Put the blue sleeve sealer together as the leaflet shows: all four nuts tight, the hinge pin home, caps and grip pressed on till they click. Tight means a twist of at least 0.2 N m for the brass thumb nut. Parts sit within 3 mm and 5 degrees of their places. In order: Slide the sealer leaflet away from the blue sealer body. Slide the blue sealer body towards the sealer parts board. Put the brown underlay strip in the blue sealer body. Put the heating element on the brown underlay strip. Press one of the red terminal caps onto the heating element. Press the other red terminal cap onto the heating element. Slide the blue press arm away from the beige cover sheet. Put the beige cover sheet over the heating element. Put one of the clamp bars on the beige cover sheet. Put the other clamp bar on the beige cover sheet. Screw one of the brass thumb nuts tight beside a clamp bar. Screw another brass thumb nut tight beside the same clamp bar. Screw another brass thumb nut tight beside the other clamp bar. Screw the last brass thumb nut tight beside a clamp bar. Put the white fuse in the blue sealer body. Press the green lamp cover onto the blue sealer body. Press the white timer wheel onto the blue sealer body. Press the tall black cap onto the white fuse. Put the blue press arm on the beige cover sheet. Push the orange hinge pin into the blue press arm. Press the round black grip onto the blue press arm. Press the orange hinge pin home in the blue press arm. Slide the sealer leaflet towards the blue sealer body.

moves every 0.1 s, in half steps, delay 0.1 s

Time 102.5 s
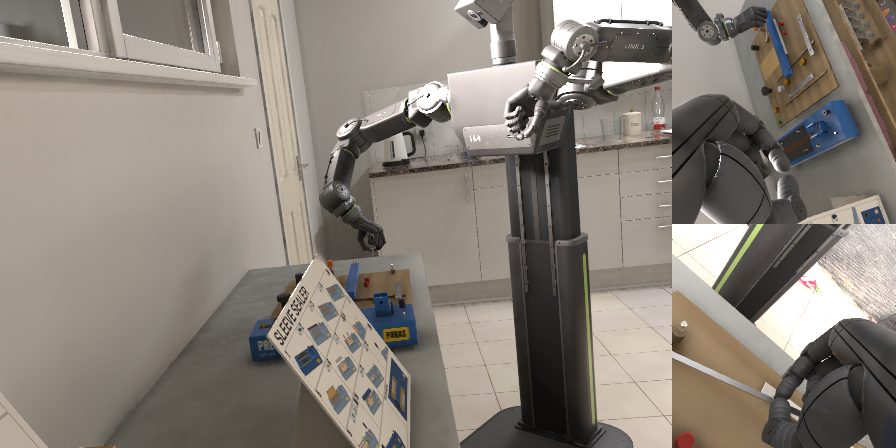C511 R514606701497600500599503490000t515532591i516544592m506537555r492535549l482534544e513526760 L589527562458582461542479412000t515469590i516452592m505463563r491466556l482467550e685496576

R502464500
R502478500
hold
hold
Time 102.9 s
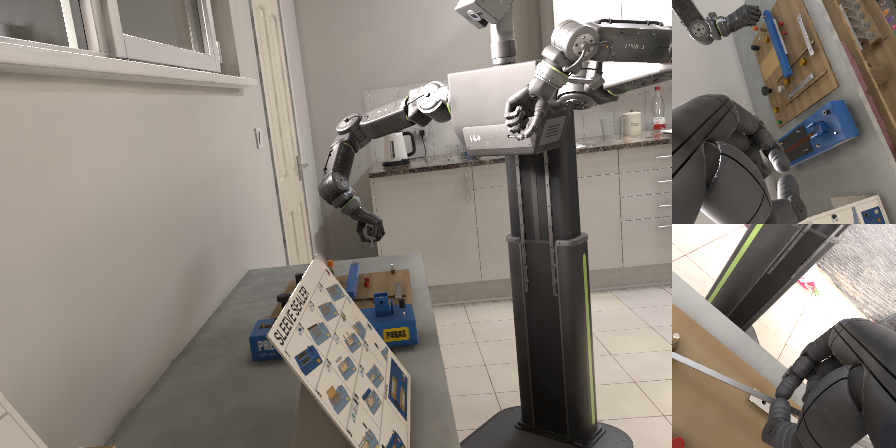C511 R515601701497600500600503490000t515532591i516544592m506537555r492535549l482534544e513522762 L589527562458582461542479412000t515469590i516452592m505463563r491466556l482467550e685496576

hold
hold
B503503499
B507508496
B512515493
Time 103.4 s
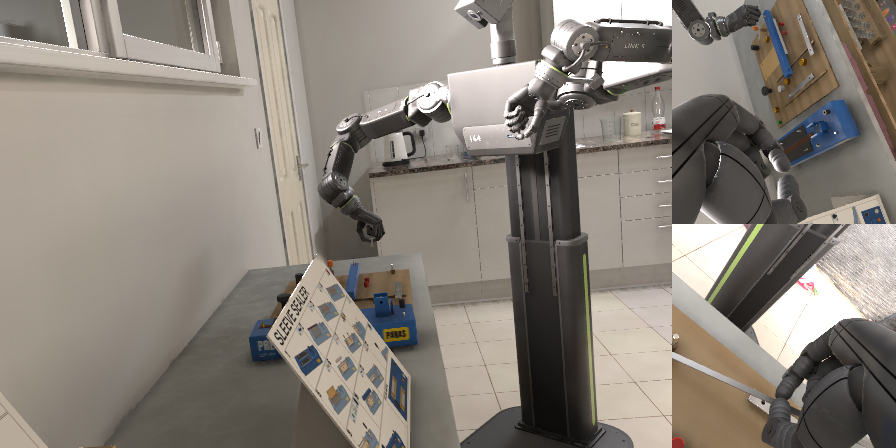C511 R515601701497600500599503490000t515532591i516544592m506537555r492535549l482534544e513522761 L588527562458582461542479412000t515469590i516452592m505463563r491466556l482467550e685496576

B518521490
B523527487
B528533485
B532538483
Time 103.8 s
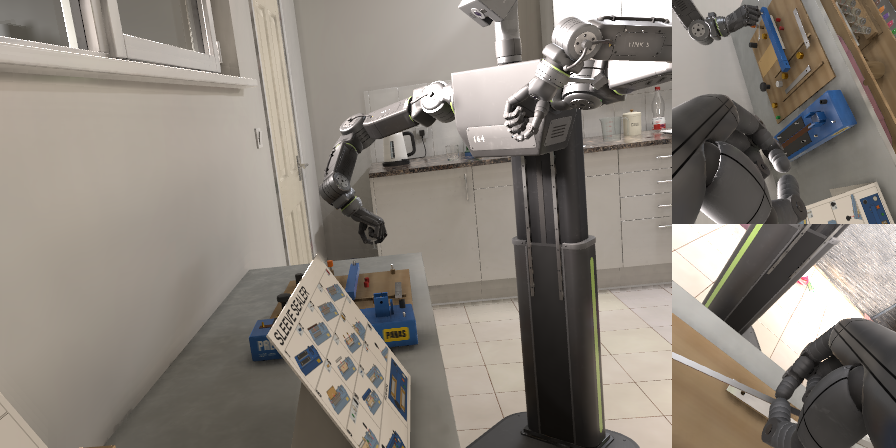C511 R516601692497600500599503487000t515532591i516544592m506537555r492535549l482534544e516522754 L585527550457582462539479410000t515469590i516452592m505463563r491466556l482467550e682496564

R502498500 B537542481
B540546478
B543549476
B545552475
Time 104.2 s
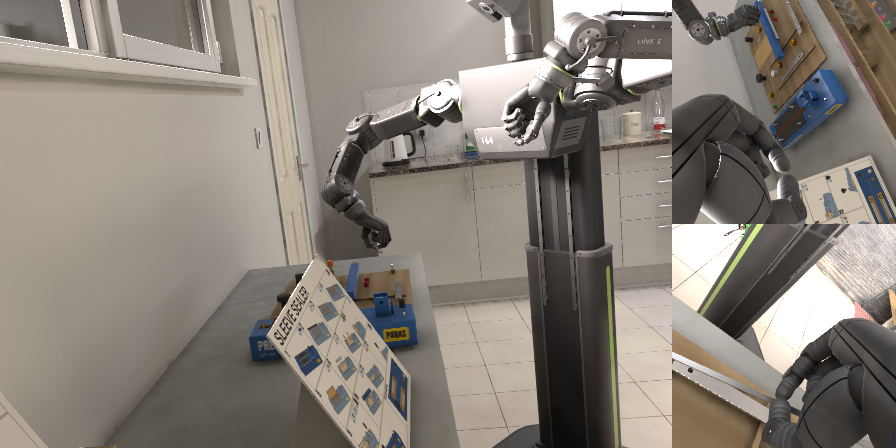C511 R517601675498600500598502481000t515532591i516544592m506537555r492535549l482534544e521522737 L578527529455582465534479408000t515469590i516452592m505463563r491466556l482467550e676496538

B548554475
B549556474
B550557473
B550557473
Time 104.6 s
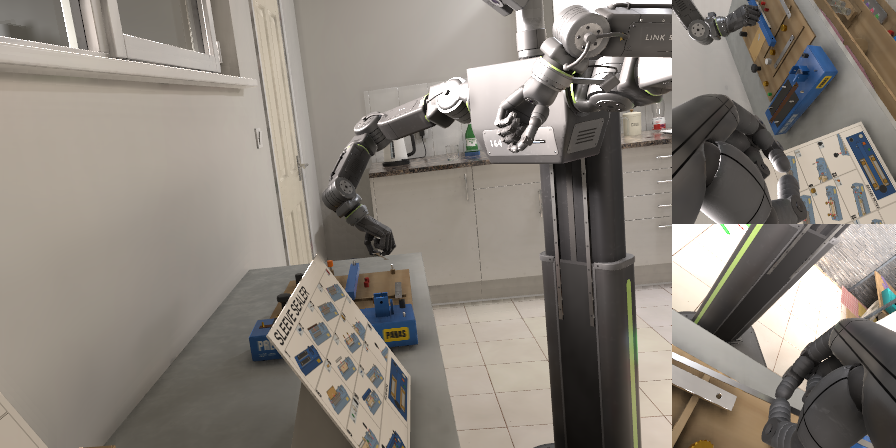C511 R518601652498600501597503474000t515532591i516544592m506537555r492535549l482534544e526522715 L568527503452582468527479406000t515469590i516452592m505463563r491466556l482467550e667496505

B549556474
B548554474
B546553475
B544550476
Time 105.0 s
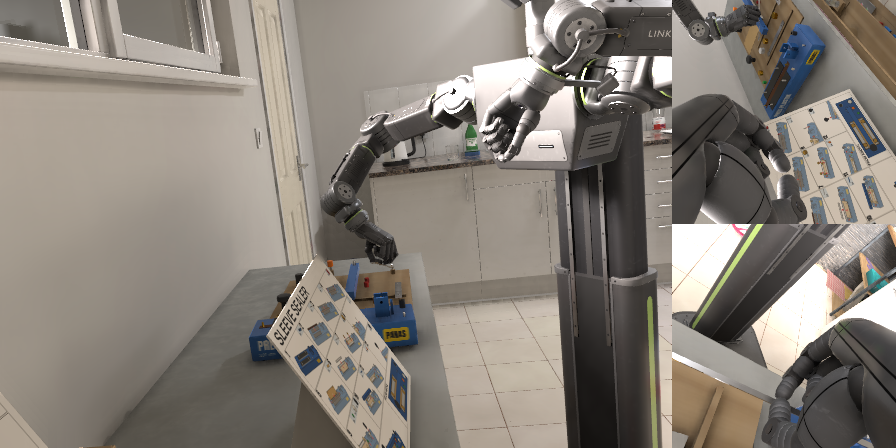C511 R517600630497600501594503467000t515532591i516544592m506537555r492535549l482534544e530522692 L556527477450582472519479404000t515469590i516452592m505463563r491466556l482467550e654496472

B541547478
B537543480
B533539482
B529533484
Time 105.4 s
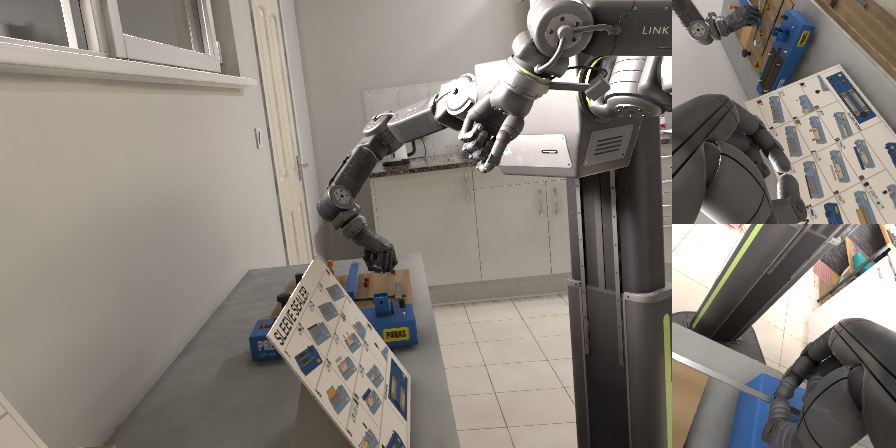C511 R515600611498600501592503461000t514532591i516544592m506537555r492535549l482534544e532522672 L544527456448582475513479403000t515469590i516452592m505463563r491466556l482467550e641496445

B524528487
B519522490
B514517492
B509510495
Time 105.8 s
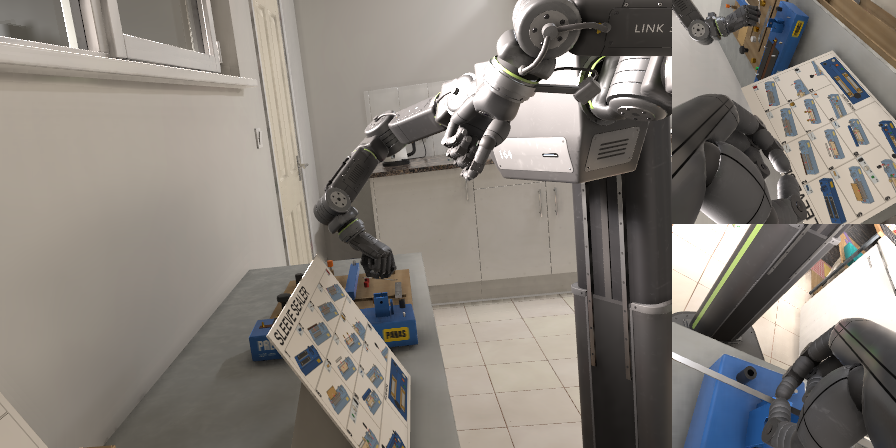C511 R513600601498600501591503458000t514532591i516544592m506537555r492535549l482534544e532522660 L537527445447582477510479403000t515469590i516452592m505463563r491466556l482467550e633496428

hold
hold
hold
hold
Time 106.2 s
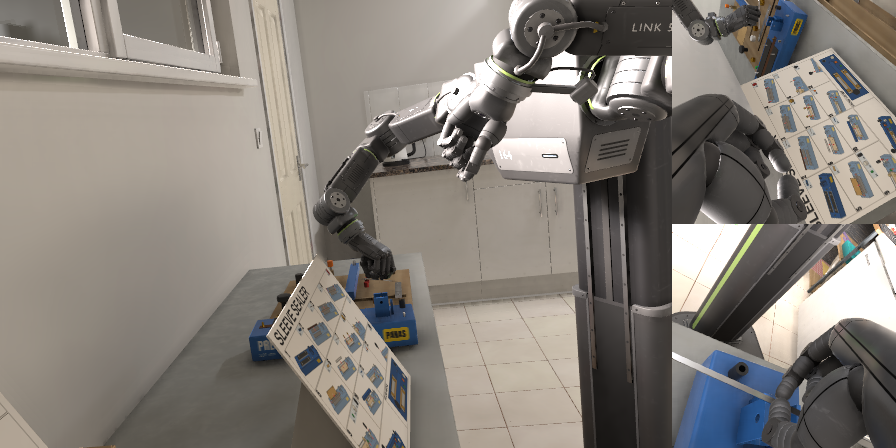C511 R513600600498600501590503457000t514532591i516544592m506537555r492535549l482534544e532522657 L535527444447582477509479403000t515469590i516452592m505463563r491466556l482467550e631496425

hold
hold
hold
hold
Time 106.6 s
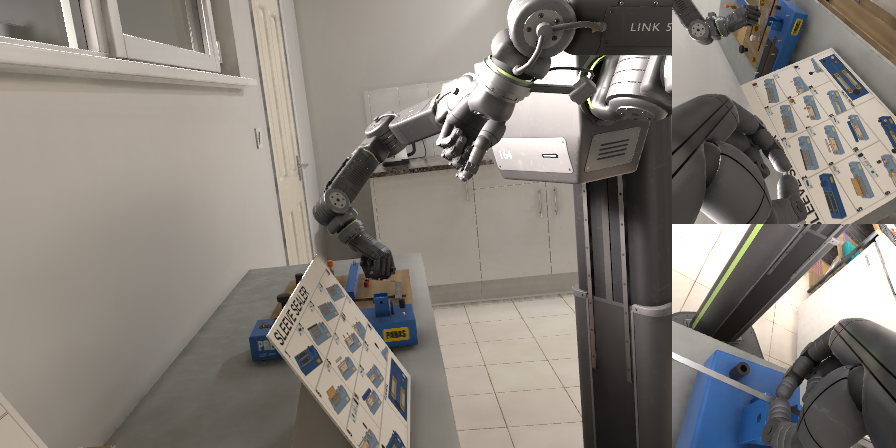C511 R513601600498600501590502457000t514532591i516544592m506537555r492535549l482534544e532522657 L535527444447582477509479403000t515469590i516452592m505463563r491466556l482467550e631496425

hold
R496498500500504500500
R488498499502510498500
R475500497504520496500
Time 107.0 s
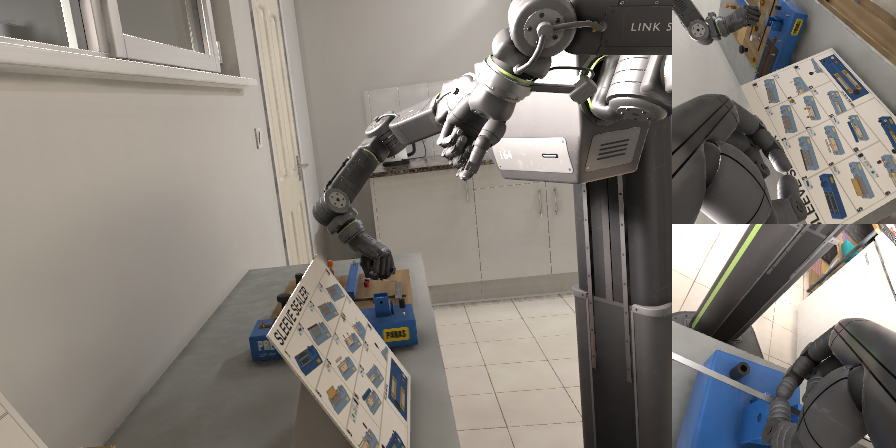C511 R512600600498600501590502456000t514532591i516544592m506537555r492535549l482534544e532522657 L535527444447582477509479403000t515469590i516452592m505463563r491466556l482467550e631496425

R467500496505528493500
R457500495505534493500
R451498495505540493500
R447498496507542493500
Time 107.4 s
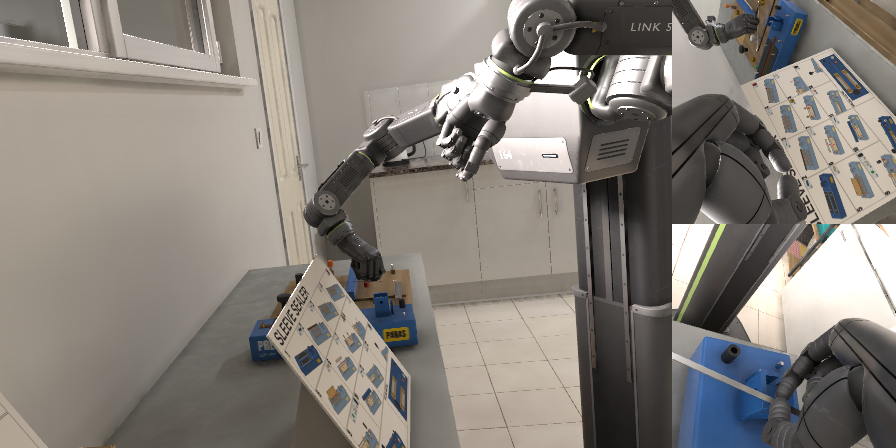C511 R506601599502600504581500442000t514532591i516544592m506537555r492535549l482534544e531524656 L535527444447582477509479403000t515469590i516452592m505463563r491466556l482467550e631496425

R447498496507542491500
R447500496507542491500
R449500493507542491500
R447500496507544493500
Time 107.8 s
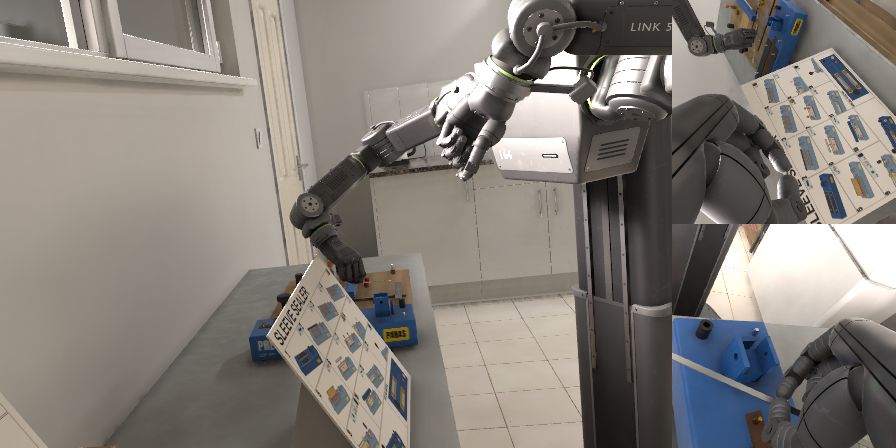C511 R497601598510599507564499423000t514532591i516544592m506537555r492535549l482534544e528527653 L535527444447582477509479403000t515469590i516452592m505463563r491466556l482467550e631496425

R447498494507544493500
R447498496507542493500
R449498495507542493500
R447498496507542493500
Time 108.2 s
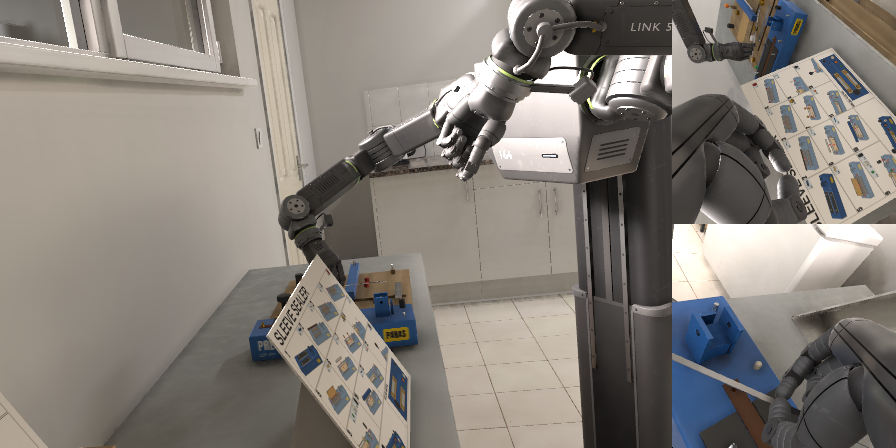C511 R487601597517598508542500409000t514532591i516544592m506537555r492535549l482534544e526530650 L535527444447582477509479403000t515469590i516452592m505463563r491466556l482467550e631496425

R447500496507544493500
R447500496507544491500
R447500496507542491500
R447502496507542493500
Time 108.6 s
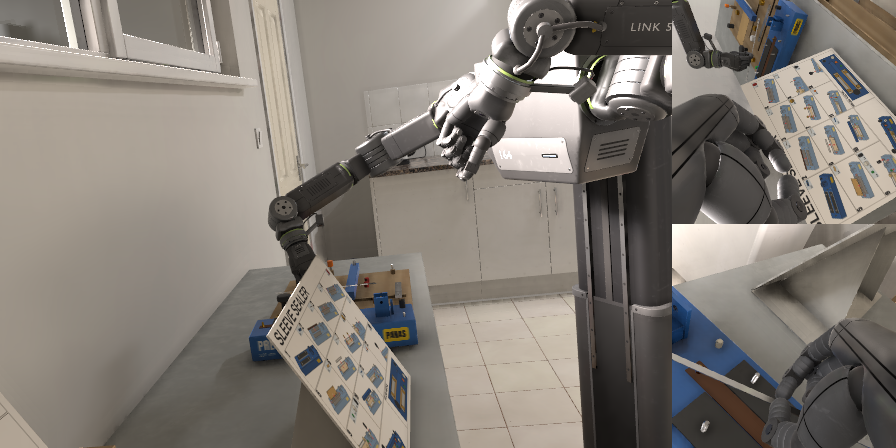C511 R478601597524597507517503402000t514532591i516544592m506537555r492535549l482534544e524533647 L535527444447582477509479403000t515469590i516452592m505463563r491466556l482467550e631496425

R449510495507540493500
R457530497506536495500
R468550498504528496500
R482558498502518498500
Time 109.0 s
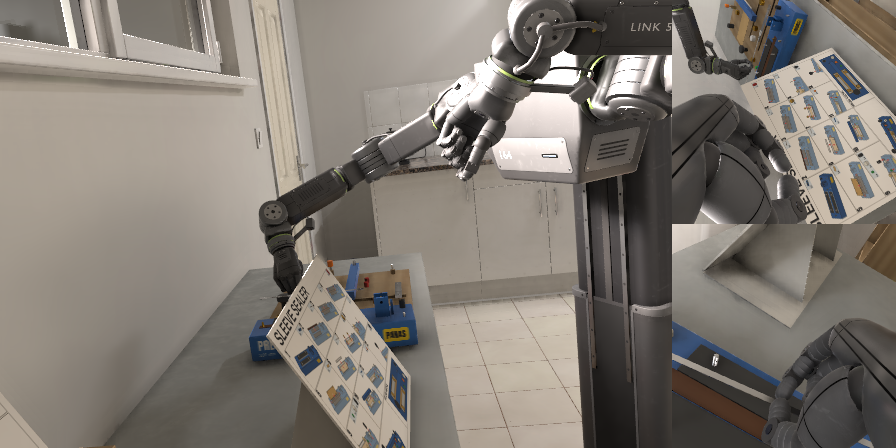C511 R470604596530595504494506400000t514532591i516544592m506537555r492535549l482534544e521535642 L535527444447582477509479403000t515469590i516452592m505463563r491466556l482467550e631496425

R492550499502508500500
R500532500e492510483
hold
hold
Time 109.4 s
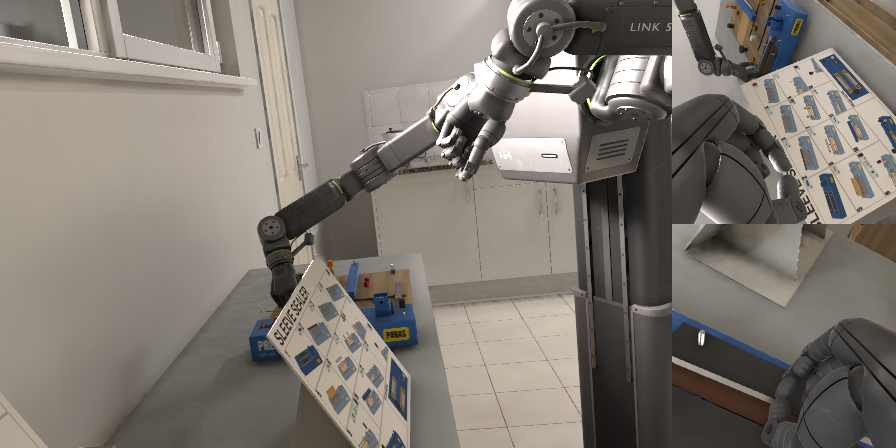C511 R468612595531595503489507401000t515532591i516544592m506537555r492535549l482534544e519540637 L535527444447582477509479403000t515469590i516452592m505463563r491466556l482467550e631496425

hold
hold
R502498498
R502500496
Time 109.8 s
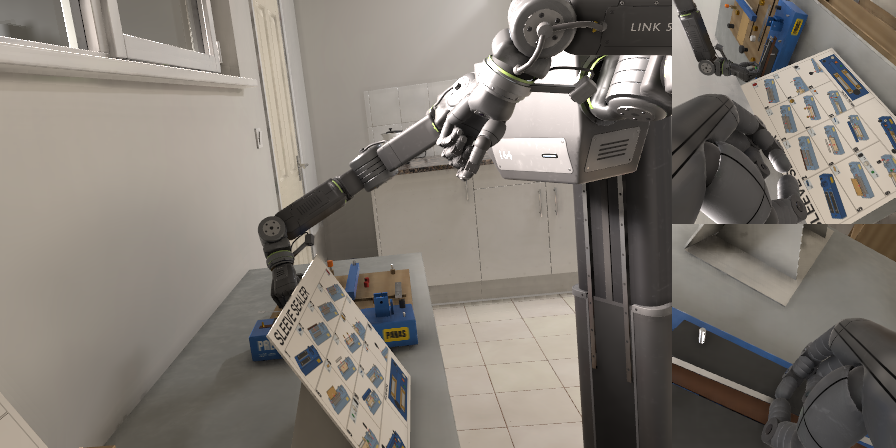C511 R468612596531595503489507401000t515532591i516544592m506537555r492535549l482534544e519540637 L535527444447582477509479403000t515469590i516452592m505463563r491466556l482467550e631496425

hold
R504502498
R504504500
R504506502
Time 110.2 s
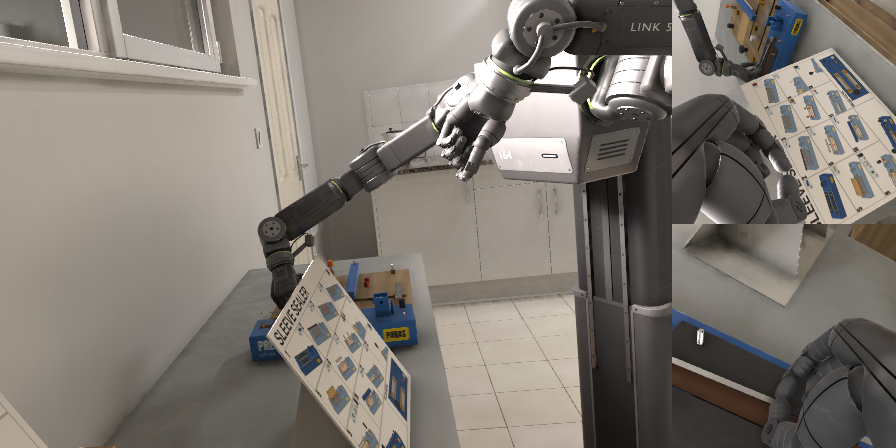C511 R468612595531595503489507401000t515532591i516544592m506537555r492535549l482534544e519540636 L535527444447582477509479403000t515469590i516452592m505463563r491466556l482467550e631496425

R502506502
R502506502
R502508500
R502508500
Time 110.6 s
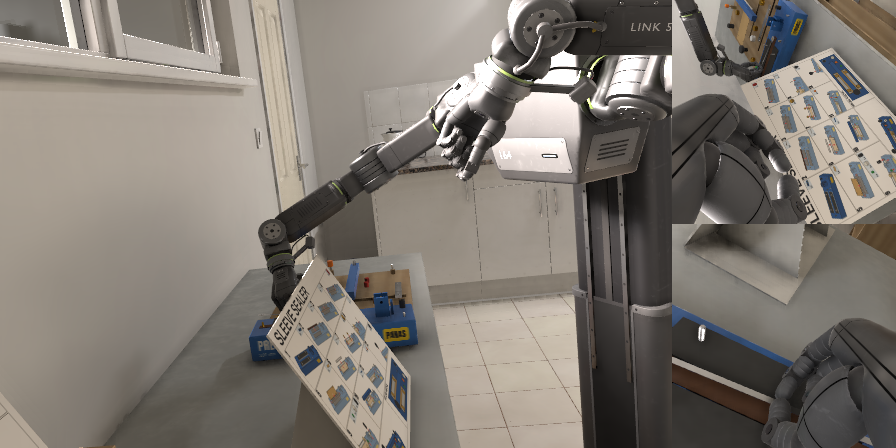C511 R468614595531595503489507401000t515532591i516544592m506537555r492535549l482534544e519540636 L535527444447582477509479403000t515469590i516452592m505463563r491466556l482467550e631496425

R502506500t500505497i500497499r500501500
hold
hold
hold
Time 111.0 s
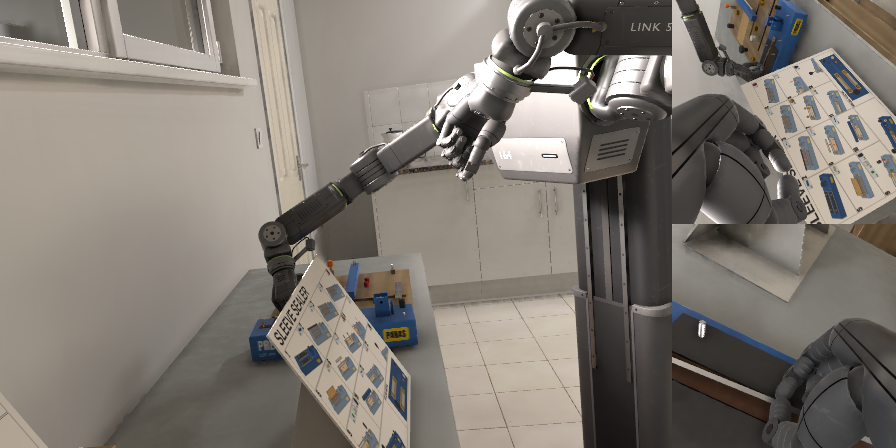C511 R468615595531595503489507401000t514532590i516545592m506537555r492535549l482534544e519541635 L535527444447582477509479403000t515469590i516452592m505463563r491466556l482467550e631496425

R502500502
R500502502500502500500
R500504502
R502506502
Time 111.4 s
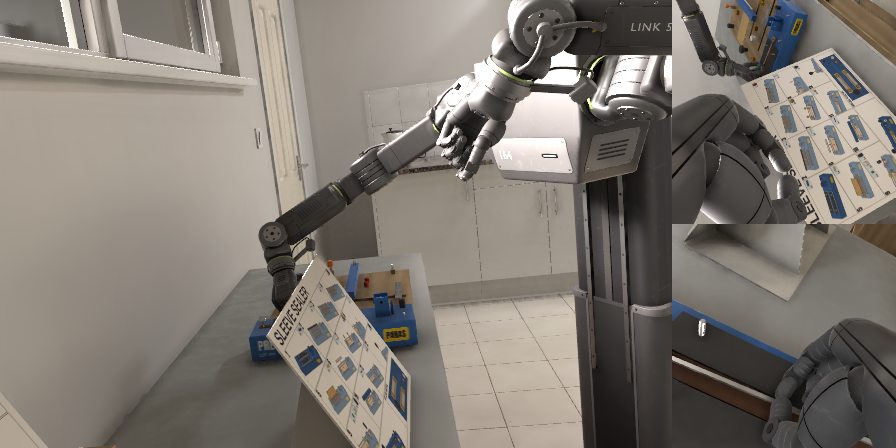C511 R468615595531595503488507401000t514533590i516545593m506537555r492535549l482534544e519541635 L535527444447582477509479403000t515469590i516452592m505463563r491466556l482467550e631496425

R502506502t501504499i501495497
hold
hold
R502500500
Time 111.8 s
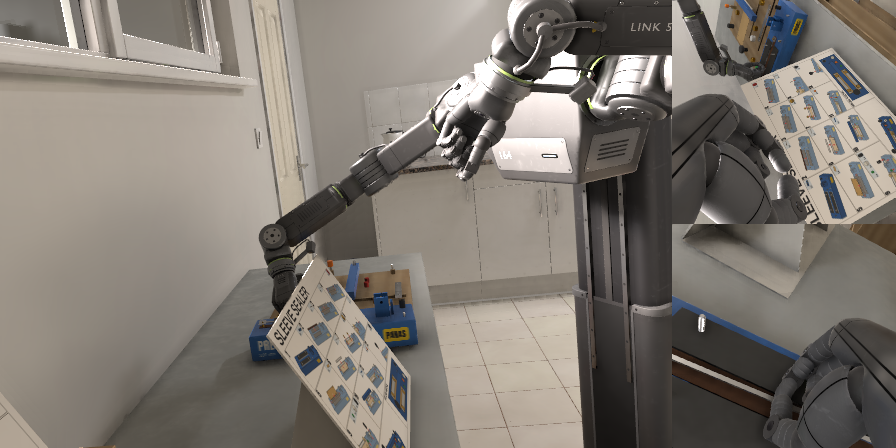C511 R468616595531595503488507401000t515534590i516543592m506537555r492535549l482534544e519542634 L535527444447582477509479403000t515469590i516452592m505463563r491466556l482467550e631496425

hold
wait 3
Rt500500499i500500499m500500502r500500501l500500501
Rt500496500i500505499m500500504r499500503l501498502
Rt500493501i499509500r499500504l500499505
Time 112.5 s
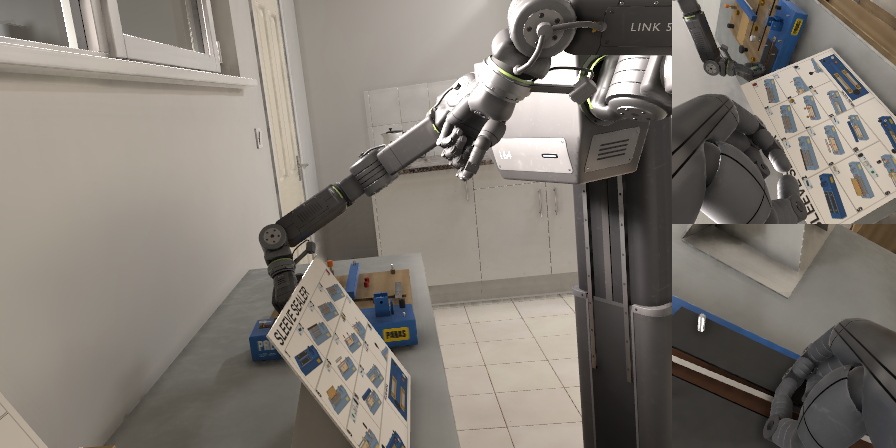C511 R468617595531595503488507401000t515534589i516544592m506537556r492535550l482534545e519542634 L535527444447582477509479403000t515469590i516452592m505463563r491466556l482467550e631496425

Rt500493501
Rm500500504
Rr500500501
Rl501500501
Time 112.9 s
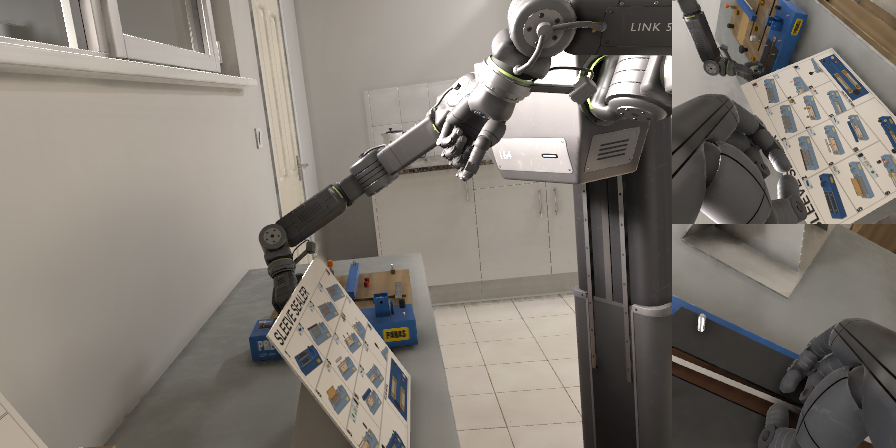C511 R468617595531595503488507401005t515527590i515552592m506537560r491535553l482533549e519542634 L535527444447582477509479403000t515469590i516452592m505463563r491466556l482467550e631496425

hold
R502500502r500499501
R502502504
R503502506
R503502506r500499501
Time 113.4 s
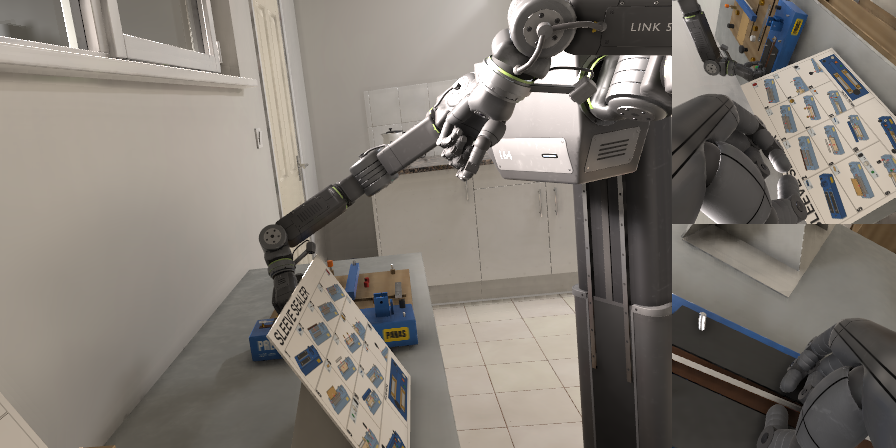C511 R468617595531595503488507401006t515526590i515552592m506537562r491535555l482533550e519542634 L535527444447582477509479403000t515469590i516452592m505463563r491466556l482467550e631496425

hold
R502500504
R502498504
R502498504
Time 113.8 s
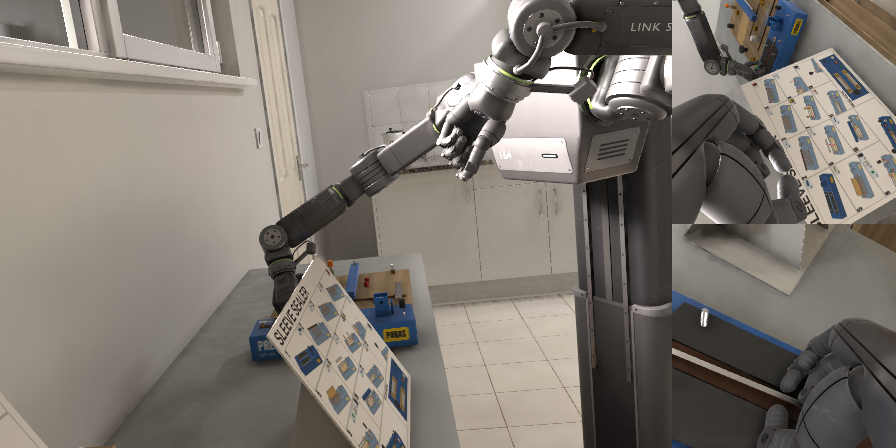C511 R468617596531595503488507401006t515526590i515552592m506537562r491534555l482533550e519542634 L535527444447582477509479403000t515469590i516452592m505463563r491466556l482467550e631496425

R502498504
R502500504
hold
hold
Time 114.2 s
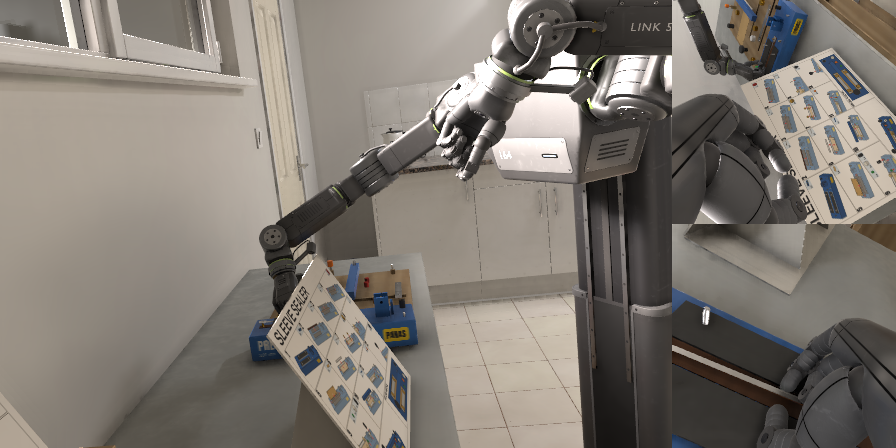C511 R468617597531595503488507401006t515526590i515552592m506537562r491534555l482533550e519542634 L535527444447582477509479403000t515469590i516452592m505463563r491466556l482467550e631496425

hold
R502498502
hold
R502498504
hold
R502498504
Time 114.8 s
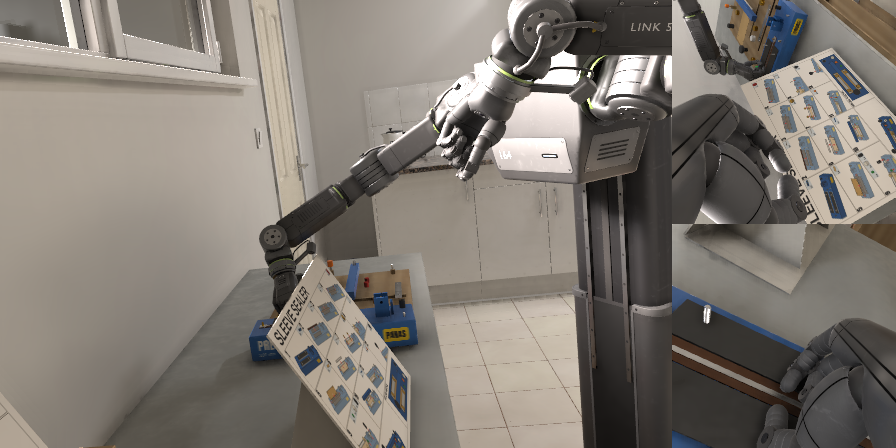C511 R468617597531595503488507401006t515526590i515552592m506537562r491534555l482533550e519542634 L535527444447582477509479403000t515469590i516452592m505463563r491466556l482467550e631496425

hold
hold
R502498502
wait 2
R502484502
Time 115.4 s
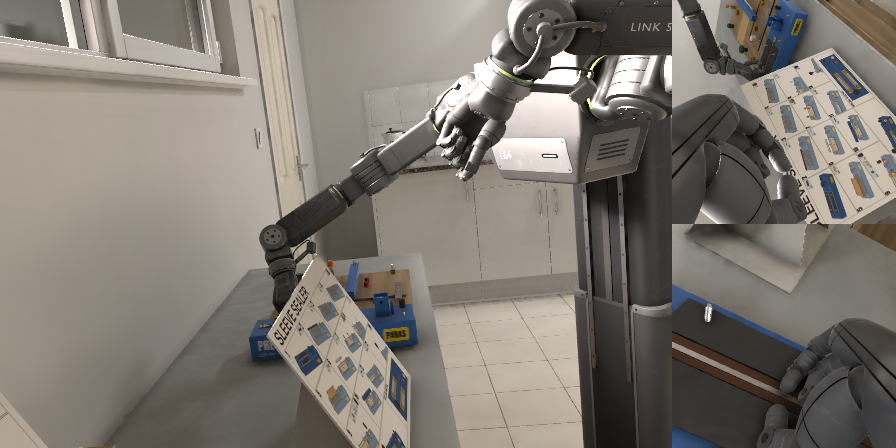C511 R468617598531595503488507401006t515526590i515552592m506537562r491534555l482533550e519542634 L535527444447582477509479403000t515469590i516452592m505463563r491466556l482467550e631496425

R502470500
R502462500
R504466500
hold
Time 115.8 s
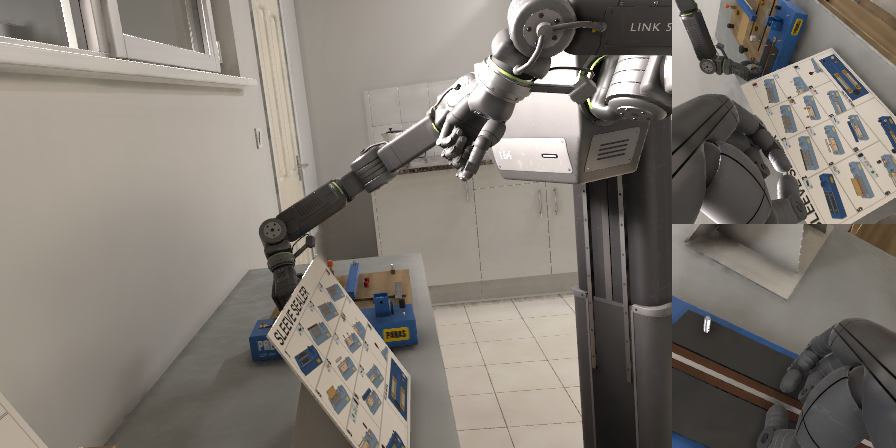C511 R468613598531595503488507401006t515526590i515552592m506537562r491534555l482533550e519540637 L535527444447582477509479403000t515469590i516452592m505463563r491466556l482467550e631496425

R502490500
hold
hold
hold
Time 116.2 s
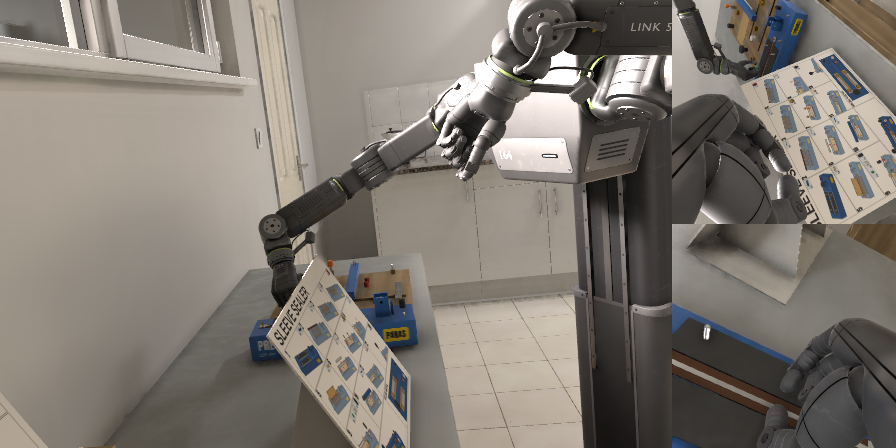C511 R468611598531595503488507401006t515526590i515552592m506537562r491534555l482533550e520539638 L535527444447582477509479403000t515469590i516452592m505463563r491466556l482467550e631496425

hold
Rt500497504i499504505m499500504
Rt500488511i500515512m499504519
R502498502t500477514i500527513m498524537
Rt499470510i505528508m499544538
Rt499474503i505521501m498544524
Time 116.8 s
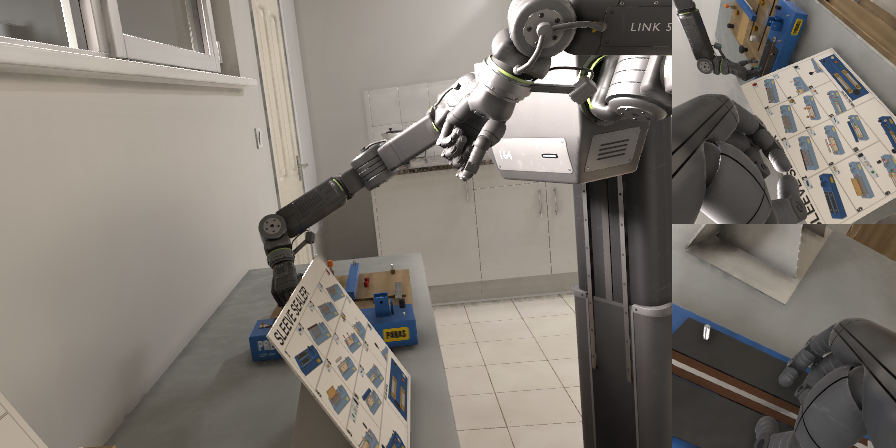C511 R468611598531595503488507401025t515516601i514567604m505540581r491534555l482533550e520539638 L535527444447582477509479403000t515469590i516452592m505463563r491466556l482467550e631496425

Rt498484498i505510498m502533507
Rt499493498i502504499m502516500
hold
Rm501503500
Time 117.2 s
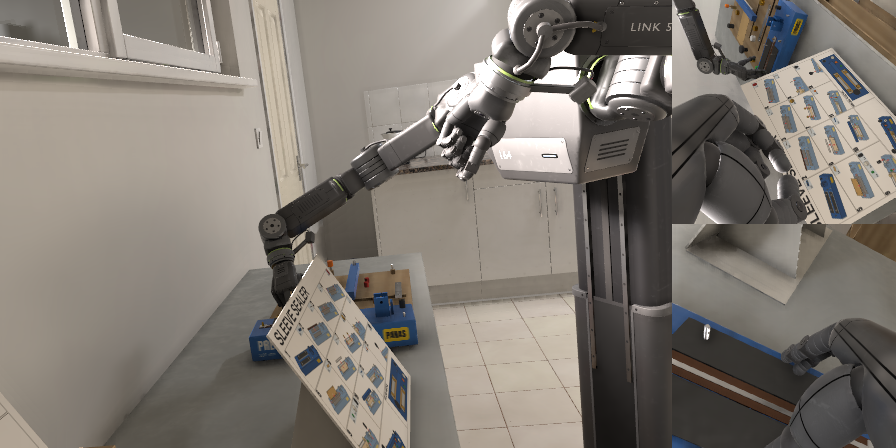C511 R468611598531595503488507401081t513490603i519586605m504587605r491534555l482533550e520539638 L535527444447582477509479403000t515469590i516452592m505463563r491466556l482467550e631496425

hold
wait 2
R502482502500502500500
R502468504500504500500t500508502i500497501m500497500
R501464510502514502500t500513501i500492501m500492500
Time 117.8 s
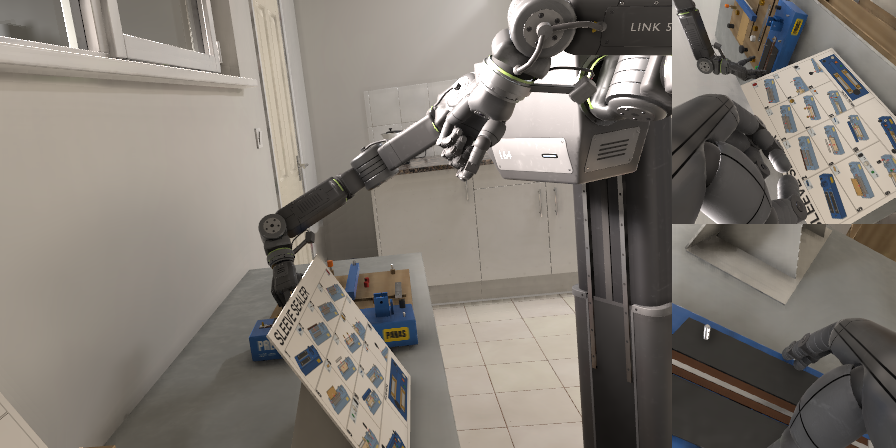C511 R468611598531595503488507401081t513489603i520589604m505590605r491534555l482533550e520539638 L535527444447582477509479403000t515469590i516452592m505463563r491466556l482467550e631496425

R502474518504526502500t500516501i500488501m500488500
R501486528504536504500t500512500i500489500m500488500
R501494532504542504500t500511500i500490500m500488500
R500498534506544503500t500513500i500490500m500488500
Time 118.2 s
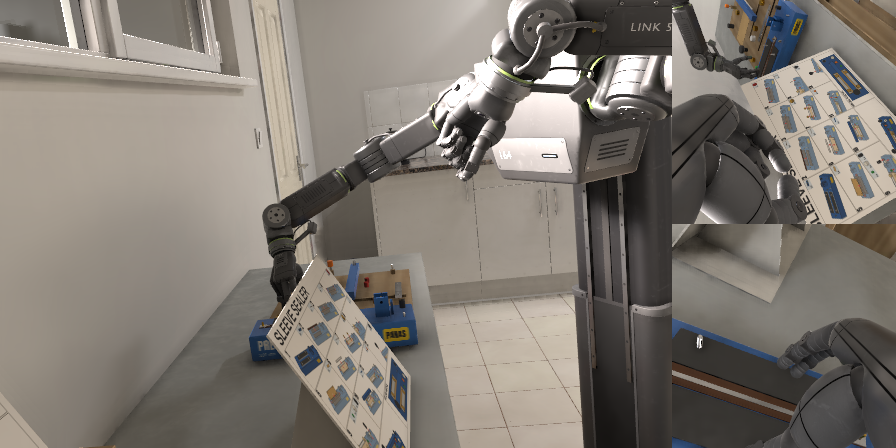C511 R468606600530595501475509404061t513505604i520577606m505578605r491534555l482533550e523535644 L535527444447582477509479403000t515469590i516452592m505463563r491466556l482467550e631496425

R500498534506546503500t500512500i500489500m500488500
R500498534506546503500t500505500i500489500m500488500
R502498534506546503500t500503500i500495500m500495500
R502498534506546503500t500502500i500495500m500495500
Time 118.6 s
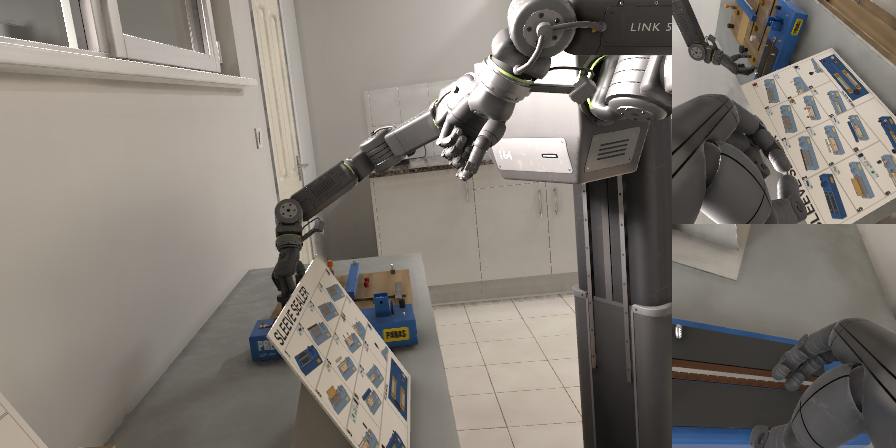C511 R467606606528596497450512414035t513517605i520564606m505564605r491534555l482533550e528530651 L535527444447582477509479403000t515469590i516452592m505463563r491466556l482467550e631496425

R502498534506546503500t500504499i500497499m500499499r500500499
R500498534506546503500t500501500i500497500m500498500r501500500
R500500534506544503500t500502500i500498500m500499500
R500498534506544503500t500505499i500497499m500497499r500500499l500500498
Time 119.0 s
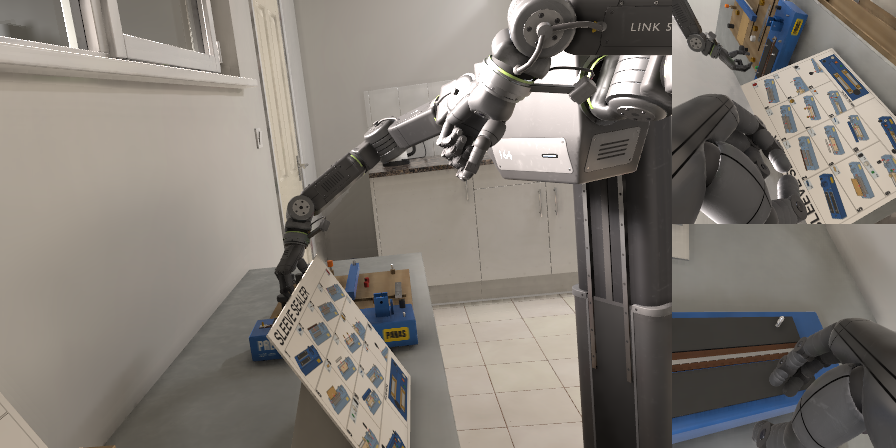C511 R467606612525597494428514432027t513520604i520559605m505560605r491534555l482533550e531524656 L535527444447582477509479403000t515469590i516452592m505463563r491466556l482467550e631496425

R501498532506544503500t499500500i501500500m500499500r499500500l500500501
R502498534508546503500t500499500i500501500l500500501
R501498532508546503500m500501501r500500501l500500501
R501498532506546503500
